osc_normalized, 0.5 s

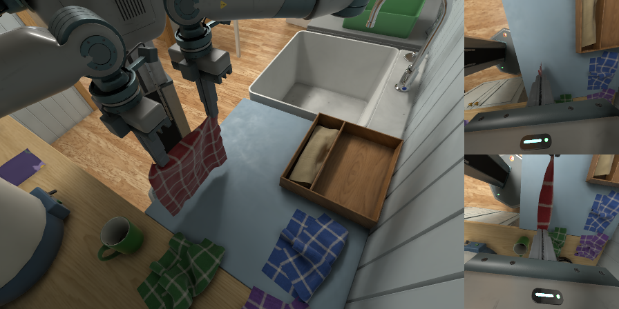R 452 -83 275, 0 0 -100, 92 38 0, 2. L 383 86 261, 0 0 -100, 93 38 0, 2. Base. Camera 802 -78 669, -54 25 -81, 55 83 -11

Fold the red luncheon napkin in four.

[0.001, -0.001, 0.003, 0.000, 0.000, 0.000, 0.96, 0.002, 0.000, 0.000, 0.000, 0.000, 0.000, 0.96, 0.000, 0.000, 0.000]
